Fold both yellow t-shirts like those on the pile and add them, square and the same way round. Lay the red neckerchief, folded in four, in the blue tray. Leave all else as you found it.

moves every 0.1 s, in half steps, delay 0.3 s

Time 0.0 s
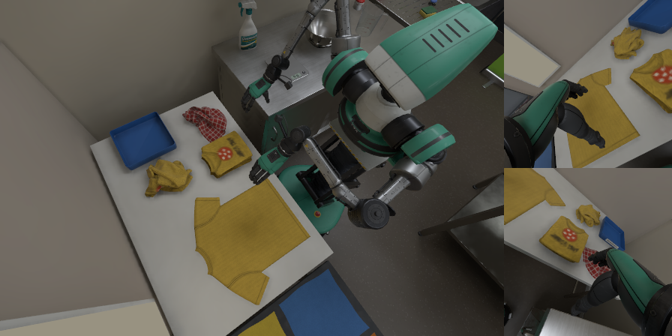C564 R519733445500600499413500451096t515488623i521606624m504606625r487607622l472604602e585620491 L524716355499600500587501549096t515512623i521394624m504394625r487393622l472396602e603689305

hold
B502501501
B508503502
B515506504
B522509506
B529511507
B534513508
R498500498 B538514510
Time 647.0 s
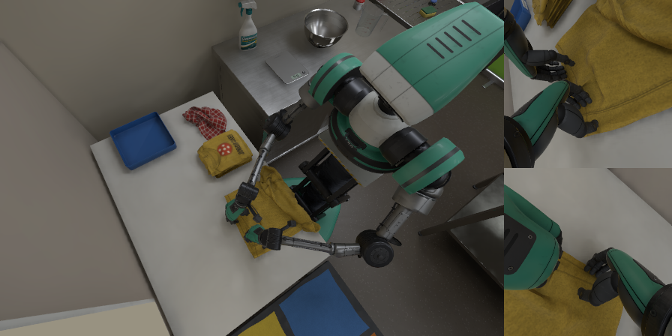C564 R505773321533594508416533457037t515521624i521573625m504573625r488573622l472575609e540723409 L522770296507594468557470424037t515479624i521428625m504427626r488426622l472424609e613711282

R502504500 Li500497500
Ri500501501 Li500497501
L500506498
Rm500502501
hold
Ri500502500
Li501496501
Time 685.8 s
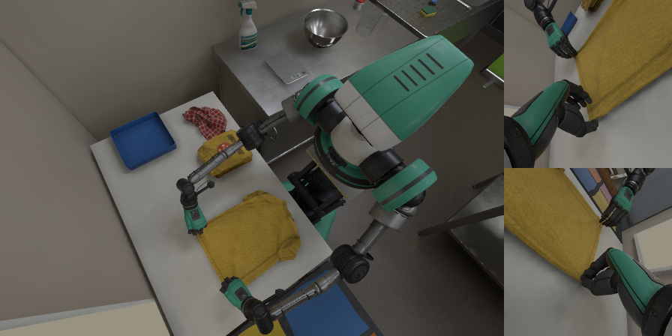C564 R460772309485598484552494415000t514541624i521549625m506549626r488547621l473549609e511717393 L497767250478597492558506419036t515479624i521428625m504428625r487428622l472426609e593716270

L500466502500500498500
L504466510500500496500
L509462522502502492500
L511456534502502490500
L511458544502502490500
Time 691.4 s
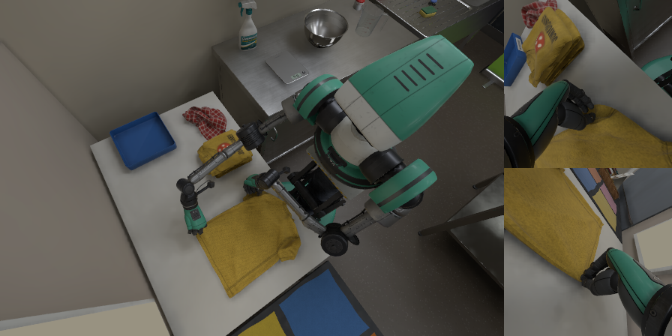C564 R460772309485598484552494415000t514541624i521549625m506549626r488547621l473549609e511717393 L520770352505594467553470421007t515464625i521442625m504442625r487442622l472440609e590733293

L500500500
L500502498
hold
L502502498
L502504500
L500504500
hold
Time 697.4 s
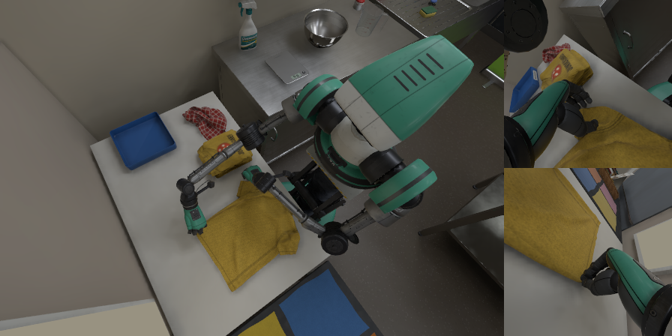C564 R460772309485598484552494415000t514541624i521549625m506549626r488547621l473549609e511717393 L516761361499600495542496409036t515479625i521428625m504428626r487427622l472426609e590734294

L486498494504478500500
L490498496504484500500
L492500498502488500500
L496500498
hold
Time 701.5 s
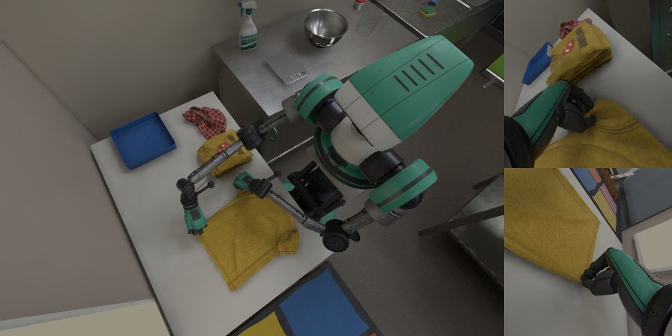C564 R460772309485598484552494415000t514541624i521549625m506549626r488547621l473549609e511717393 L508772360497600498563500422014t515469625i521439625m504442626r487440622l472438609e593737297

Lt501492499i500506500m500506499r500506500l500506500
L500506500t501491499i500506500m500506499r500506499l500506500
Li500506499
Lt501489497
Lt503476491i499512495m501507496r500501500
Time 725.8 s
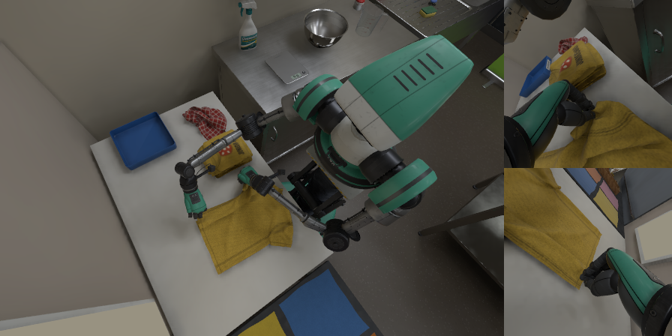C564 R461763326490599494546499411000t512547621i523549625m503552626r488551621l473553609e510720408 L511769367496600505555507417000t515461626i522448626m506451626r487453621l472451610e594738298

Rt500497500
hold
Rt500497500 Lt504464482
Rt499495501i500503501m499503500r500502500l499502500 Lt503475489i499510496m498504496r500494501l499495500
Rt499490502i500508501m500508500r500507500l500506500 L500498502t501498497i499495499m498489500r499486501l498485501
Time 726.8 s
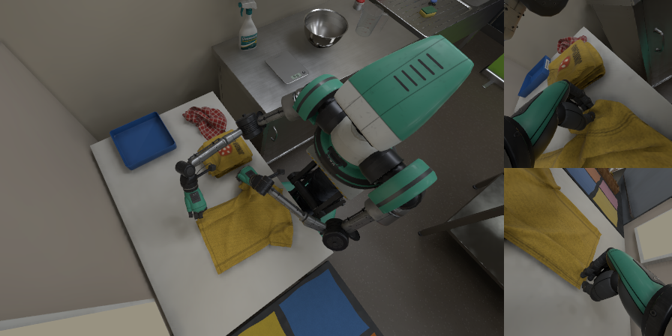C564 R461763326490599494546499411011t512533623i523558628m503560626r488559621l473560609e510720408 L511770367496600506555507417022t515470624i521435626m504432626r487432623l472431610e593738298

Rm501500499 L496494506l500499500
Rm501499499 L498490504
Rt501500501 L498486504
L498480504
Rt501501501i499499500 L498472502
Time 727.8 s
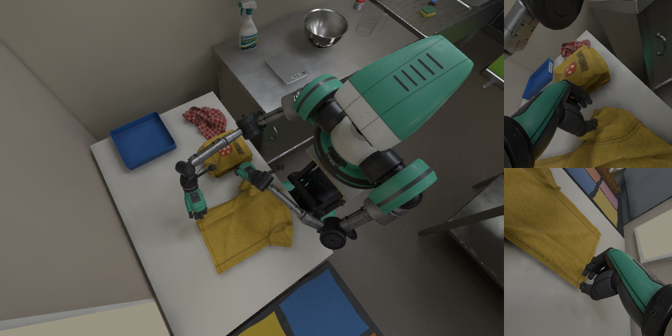C564 R461763326490599494546499411013t515533625i521560626m504561625r488561621l473563609e510720408 L510761369496600506555507417032t515477624i521430626m504430625r488429622l472428609e590736299

R512482512502508498500 L530460447498484498500
R518480513502510496500 L536466441498482498500
R521484519502514494500 L538476437498482498500
R527486525502516494500 L540484435498482496500
R535488531502520494500 L540488435498482496500e549506466
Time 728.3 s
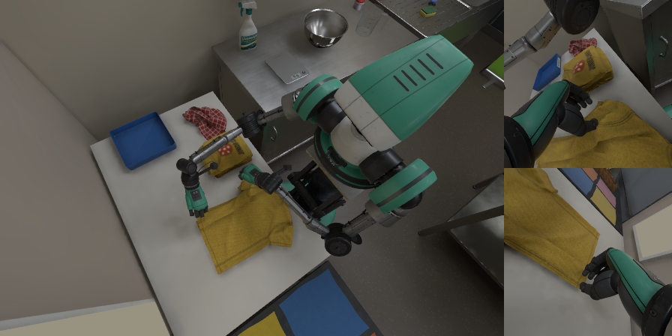C564 R463759328492600496540500408013t515533625i521560626m504561625r488561621l473563609e510721412 L516752358496600504565505424032t515477624i521430626m504430625r488429622l472428609e596736291

R541488537502522492500 L542488433498480496500
R545490541502522492500 L542492431498480496500
R549492542502520494500 L542494429496482496500
R553494542502520494500 L542494429496482496500
R555494542502522492500 L542496429498480496500
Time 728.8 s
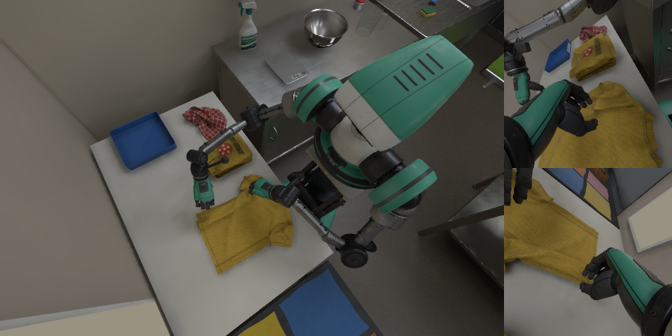C564 R472756337497600499523500403013t515533625i521560626m504561625r488561621l473563609e515725425 L527748340498600502577503437032t515477624i521430626m504430625r488429622l472428609e609737281

R555496542502522492500 L542498431498480496500
R557500542502524496500 L542500431498480498500
R559504540502528498500 L542502431498480498500
R563508540500528500500 L542506431500478498500
R563510540500528500500 L540506433500478498500
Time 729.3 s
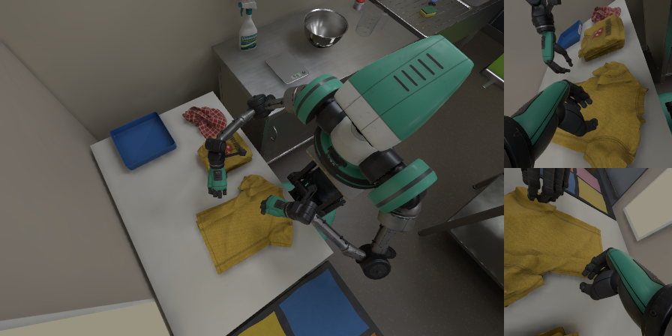C564 R486754349502600500502500400013t515533625i521560626m504561625r488561621l473563609e523727443 L538747322499600500587501452032t515477624i521430626m504430625r488429622l472428609e627734272

R561512536500526500500 L536508439500480500500
R555512532502522498500 L532508447498484500500e562476490
R543510525502516498500 L525508459498488498500
R529506517500510500500 L515504471500490498500
R514502510500506500500 L508502486
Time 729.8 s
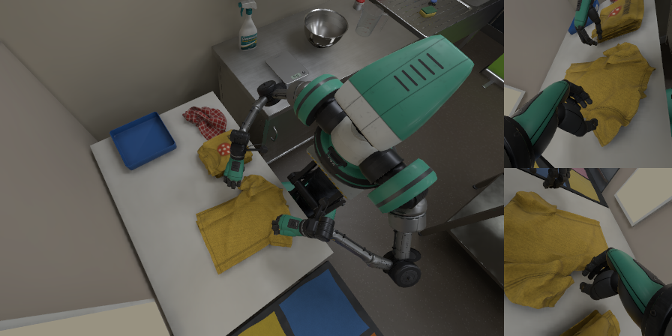C564 R502757360502600500476501403013t515533625i521560626m504561625r488561621l473563609e535724460 L548749305500600500595500468032t515477624i521430626m504430625r488429622l472428609e646727267

hold
L500500500
hold
hold
R500500500
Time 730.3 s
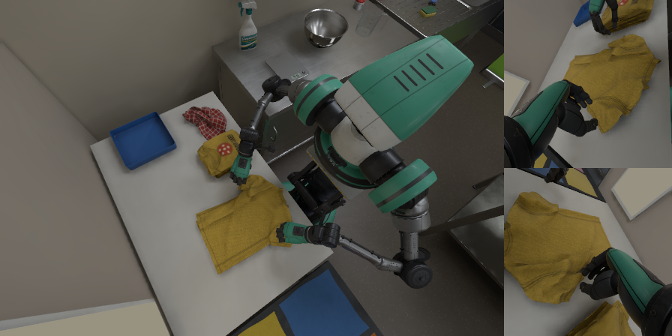C564 R505758362502600500471501404013t515533625i521560626m504561625r488561621l473563609e539723463 L551750301500600500596500473032t515477624i521430626m504430625r488429622l472428609e650725267

R500502500t500495500i500505500m500505500r500505500l500505500 L498504496498498500500t500497500i500502500m500501500r500501500l500501500
R500506498500502500500t500492500i500509500m500508500r500509500l500508500 L498510492498494500500t500492498i500504499m500502499
R502510496500506502500 L496518488498488502500t500499500i500501500m500501500
R502514494500508502500i500504500 L493526484498482502500
R504516494502508502500r500501500 L493532484498480500500
R502520496502510504500 L494534486498478500500
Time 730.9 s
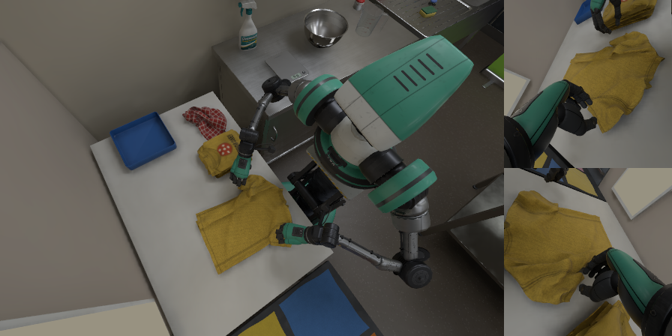C564 R505759362502600501470501405025t515527625i521567626m504567625r488567621l473569609e539723463 L550751300500600499597500475025t515472623i521432625m504431625r488430622l472428609e650725267

R502522496500510504500 L494534488498478500500t500501500
R502524498500510502500 L494534490496480502500
R502526500500508502500 L496536492496484502500
R500528500 L498536494498490500500
R500528500 L498534496500494500500
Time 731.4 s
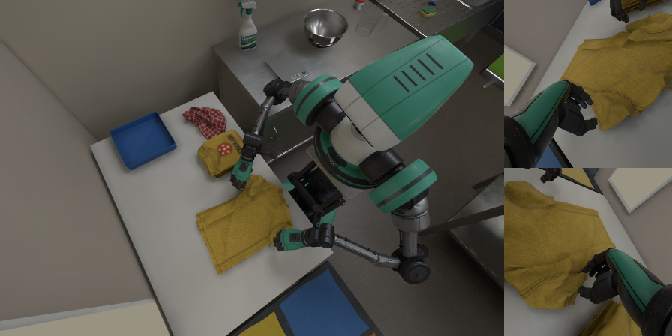C564 R506765361499600502461501408029t515525625i521569626m504569625r488570621l473571609e542727461 L548761296500600497600500496029t515475624i521431625m504431625r488430622l472429609e652729271

R500526500 L498530496
R500522500 L498526498
R500518500 L500520500
R500512500 L500512500
hold
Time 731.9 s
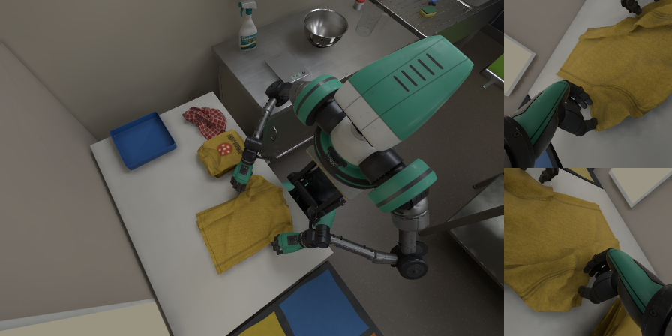C564 R506772361499600502460501408029t515525625i521569626m504569625r488570621l473571609e545728461 L547770295500600497600500501029t515475624i521431625m504431625r488430622l472429609e654731274

hold
R500498500
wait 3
R500502500 L500502500
R500504500 L500504500
R500504500 L500504500
R500504500 L500504500
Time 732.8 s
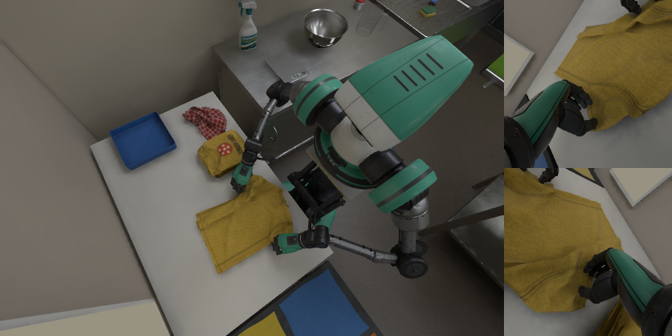C564 R506773361499600502460501408029t515525625i521569626m504569625r488570621l473571609e545729461 L547771295500600497600500501029t515475624i521431625m504431625r488430622l472429609e654732275

L500506500
R500504500
hold
hold
L500502500
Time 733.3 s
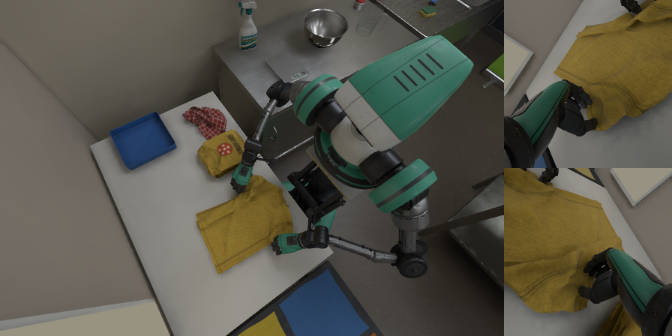C564 R506774361499600502460501408029t515525625i521569626m504569625r488570621l473571609e545729461 L547773295500600497600500501029t515475624i521431625m504431625r488430622l472429609e654732275

hold
hold
L500504500
hold
R500504500
Li500499500
hold
Ri501501500
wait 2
L502504498
R500504502 L506504494
Ri500501500 L510504488m500499500
R500502504t500499500 L511504482
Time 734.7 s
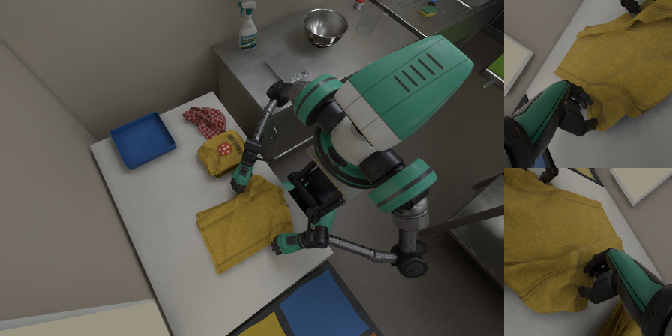C564 R506774361498600501460501408029t515525625i521569625m504569625r488570621l473571609e546729461 L547773294499600497600501501029t515475624i521431625m504431625r488430622l472429609e654732275

R498502504 L513504480
R498504504 L515504477
R498504504502502500500i499499500 L515504477t500501501
R498504506 L515504477
R498502506 L515504479
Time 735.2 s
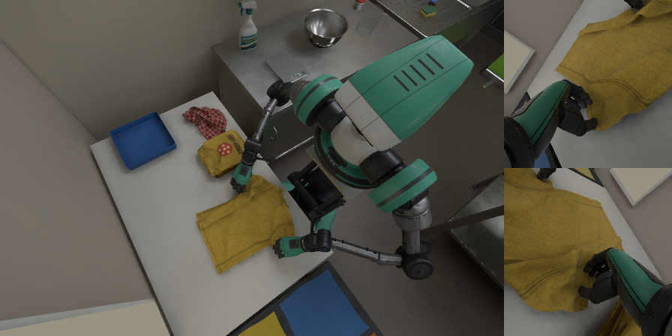C564 R506775362498600501460501408030t515525625i522570625m504569625r488570621l473571609e546728462 L550773290499600497600501501029t515475624i521431625m504431625r488430622l472429609e658728273

R498504506 L515504479
R498504504 L515504477t500502500m500501500
R498502504 L515504477
R498504504i500499501 L515504477t500502500
R498504504 L515504479500500498500i500501501
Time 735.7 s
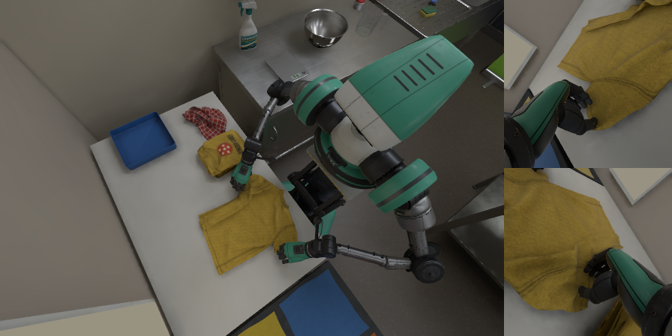C564 R505775363498600502459501409030t515525625i521569625m504569625r488570621l473571609e546728463 L554773285499600497600501501029t515474625i521431625m504431625r488430622l472429609e662723270

R496504506 L515504477
R496504506 L513504478
R498504506 L513504480
R498504504 L513504482t499501500
R498504504i500499499 L511504484i500500499
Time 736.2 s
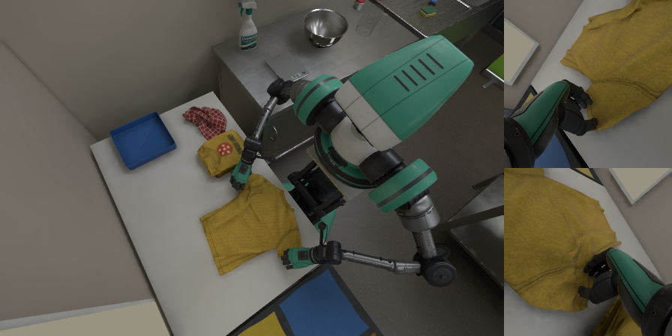C564 R505774364498600502459501409029t515524625i521569626m504569625r488570621l473571609e546727463 L558772280500600497600501501029t515476625i521431626m504431625r488430622l472429609e666716267

L510504488
L506504492
hold
hold
hold
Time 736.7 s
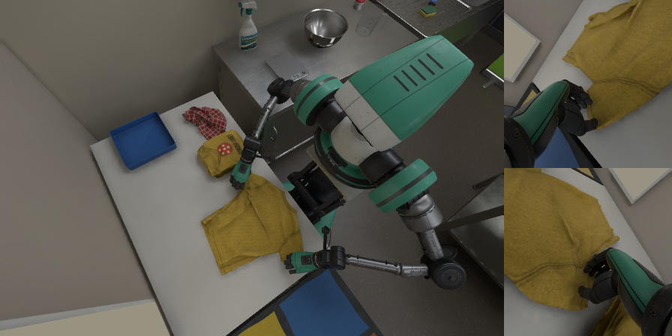C564 R505775364498600502459501409029t515524625i521569625m504569625r488570621l473571609e546726464 L560773277500600497600500501030t515476625i521431625m504431625r488430622l472429609e668712266

Ri501499500 Lt499500499
Rt500501500
hold
R500492502i500499500 L500492498t500501500
R500476500 L500476498498500498500t501497500i500502500m500501500r500506500l500506500
R494456494500494502500t500499500i499500500 L492456498498506500500t501491499i500504499m500502499
R488440486498484502500 L482446497498514502500t501487498i500506499m500503499
R475438473496478502500 L462446491498520504500t500503501i500498501m500499501r500496500l500495500
R461444459494476502500i500501500 L440452488500522506500i500496501m500498501
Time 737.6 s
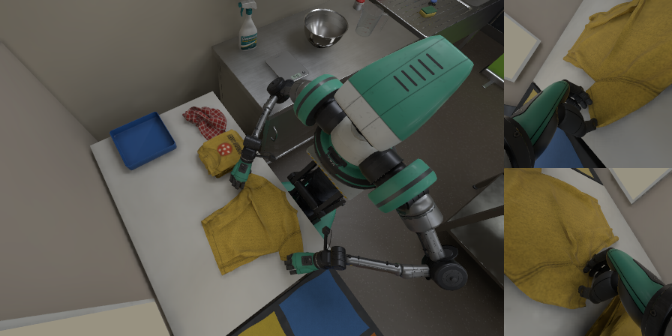C564 R505772365499600502459501409028t515525625i522568625m504569625r488570621l473571609e545726464 L560771276500600496600500501029t515476624i521432625m504432625r488432622l472430609e668711265

R456462451494476504500 L430464486500524508500
R456478451494476504500 L430478488500524508500
R460490453492476502500 L430490492500524508500
R462494453490476502500 L430494496500524508500
R462498451490478502500 L428496498500524510500
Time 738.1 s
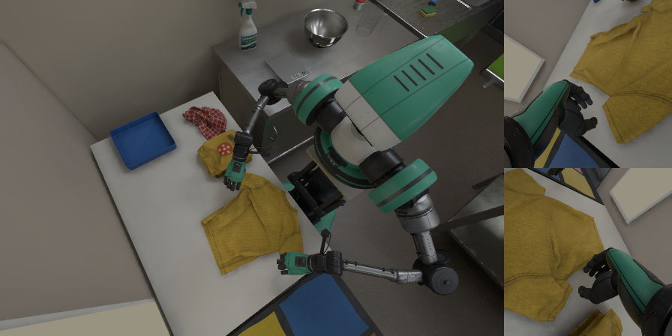C564 R496758354495600497479496402030t515524625i521569625m504569625r488570621l473571609e531725455 L547757274495600495598504482029t515475624i521431625m504431625r488431622l472429609e655716262

R460498451492478504500 L428498500500522510500
R460500449492478504500 L426498500500522510500
R462500449490476502500 L424498500500522510500
R464500449490476502500 L424498502502522510500
R462498451492478504500 L424500502502522510500
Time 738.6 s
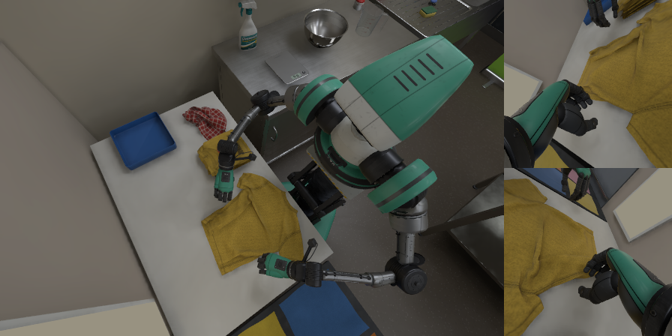C564 R487757342495599490498490401030t515524625i521569625m504569625r488570621l473571609e525728444 L530756273488599497592510463029t515475625i521431625m504431625r488431622l472428609e640723262

R462498451492478504500 L426500500500524510500
R462500453492478502500 L428500498500524508500
R463504455492480502500 L430504496500520508500
R463510457492482502500 L430510494500518508500
R467518461494482502500 L438518494500516506500
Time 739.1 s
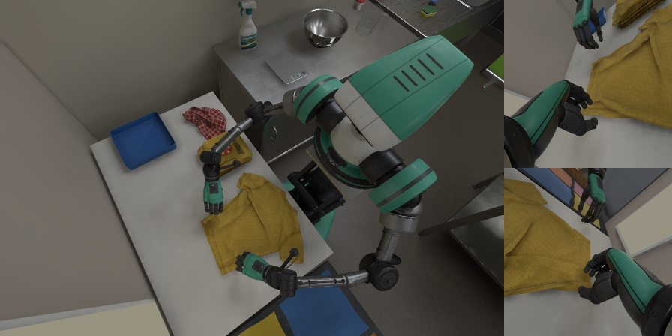C564 R477757327496598480523482404030t515524625i521569625m504569625r488570621l473571609e517728424 L507756274479598502580518442029t515475625i521431625m504431625r488431622l472428609e615726266

R471522467496486502500 L446524494500514506500
R477520475496490500500 L458524493500512504500
R483516483496492500500 L470518495500508504500
R492508490 L484510499500504502500
R498502496500498502500
